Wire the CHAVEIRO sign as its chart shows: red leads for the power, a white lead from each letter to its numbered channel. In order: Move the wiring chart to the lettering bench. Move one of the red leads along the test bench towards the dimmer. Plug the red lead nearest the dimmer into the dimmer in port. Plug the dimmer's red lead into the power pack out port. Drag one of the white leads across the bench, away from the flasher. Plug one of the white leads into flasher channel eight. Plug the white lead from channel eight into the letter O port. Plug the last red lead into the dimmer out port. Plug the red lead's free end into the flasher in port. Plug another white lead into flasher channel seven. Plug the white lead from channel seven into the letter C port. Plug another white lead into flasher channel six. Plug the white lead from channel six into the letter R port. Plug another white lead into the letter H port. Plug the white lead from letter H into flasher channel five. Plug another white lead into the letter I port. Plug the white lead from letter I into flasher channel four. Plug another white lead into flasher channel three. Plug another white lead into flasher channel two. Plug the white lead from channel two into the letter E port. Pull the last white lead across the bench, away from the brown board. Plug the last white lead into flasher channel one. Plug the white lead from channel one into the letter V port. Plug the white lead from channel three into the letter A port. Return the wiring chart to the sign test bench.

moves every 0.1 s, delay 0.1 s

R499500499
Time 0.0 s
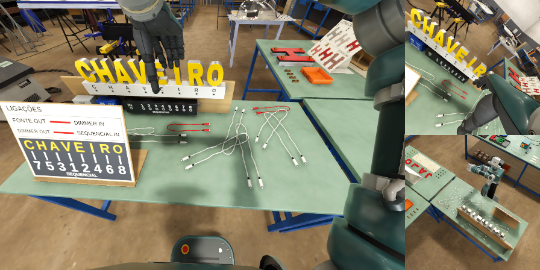C549 R471540331500600500504500600096t515488623i521606624m504606625r487607622l472604602e553504296 E501550

Rm500498500
Ri498500500m500481499r500489501l500498501
Ri496500500m500456485r500458494l502476507
Ri495500500m502444462r502436467l506446496
Ri496500500m502457456r503447447l507438468
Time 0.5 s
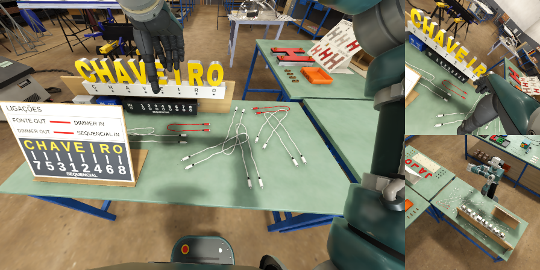C549 R471540331500600500504500600087t515488623i518605624m504574619r487580621l473591608e553504296 E501550

Rm502480467r502475452l504460454
Rm501495486
Rm500499493l501500485
Ri500497501m500500495r500500498l501500494
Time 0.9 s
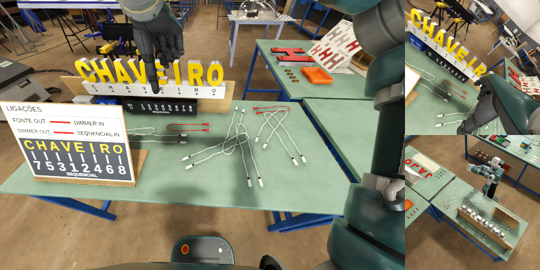C549 R471540331500600500504500600072t515488623i515605624m506543579r490540568l478539564e553504296 E501550

R498499498t500506501i500489501l501500496
R498498498t500511502i500484500
R499498499t500512501i500486496
Rt500511499i500488488
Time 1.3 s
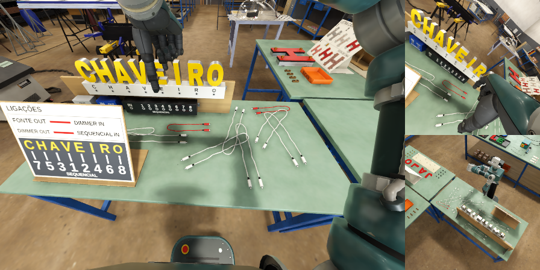C549 R471540330500600500504500600057t515495625i515591625m506543574r490540567l479539560e553504296 E501550

Rt500510494i501488484
Rt500511487i501489487
Rt501512484i501490494
Rt501510487i501490498
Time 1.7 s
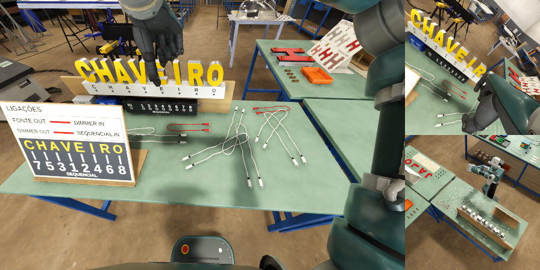C549 R471540331500600500504500600035t516510616i516576608m506543574r490540567l479539560e553504296 E501550

R498500498t501512493i500494500
Rt501510497i501495499
R498499498t501511499i501496500
R498499498t499499499i500497499r500500499
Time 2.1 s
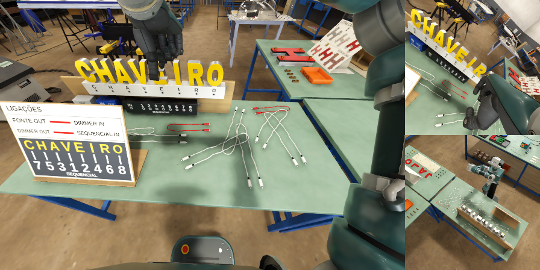C549 R471540330500600500504500600017t517523606i517568608m506543574r490540567l479539560e553504296 E501550

Rt499496500i500498500
Rt500500501
Rt501502500
R499497499t501504500
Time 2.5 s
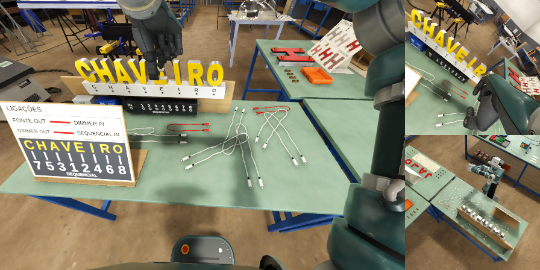C549 R470540330500600500504500600016t517524607i518566608m506543574r490540566l479539560e552504296 E501550

R499492499e500492500
R499484498t500503499i500496499m500500499l500500499e500484501
R498478498t500503500i500499500m500500501l501500500e500479501
R498474499t500502499i500498499m500501500e499478500
